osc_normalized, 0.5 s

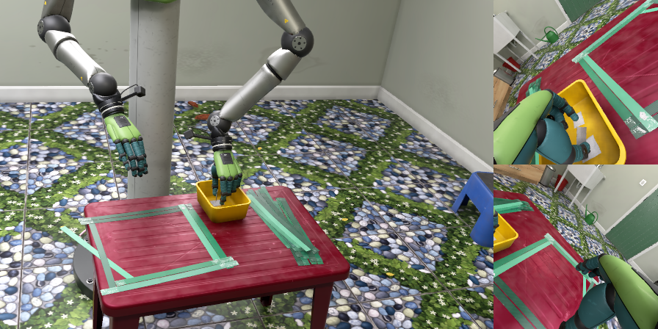R 381 111 659, 7 12 -99, 56 81 14, 96, tips 15 -13 123, 21 104 125, 4 106 125, -12 107 122, -28 103 103. L 221 319 522, 5 -3 -100, -77 -63 -2, 24, tips 15 -18 124, 15 -72 126, 7 -43 74, -10 -40 66, -21 -39 60. Camera 1604 680 1397, -87 -18 -47, -26 96 11

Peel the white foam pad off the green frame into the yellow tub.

[0.000, 0.000, 0.000, 0.000, 0.000, 0.000, -1.00, 0.000, 0.000, 0.000, 0.000, 0.000, 0.000, 0.000, 0.000, 0.000, 0.000, 0.000, 0.000, 0.000, 0.000, 0.000, -0.071, 0.126, -0.004, 0.069, 0.041, 0.009, 0.51, -0.007, -0.006, 0.006, 0.000, 0.000, 0.000, 0.000, 0.000, 0.000, 0.000, 0.000, 0.000, 0.000, 0.000, 0.000]
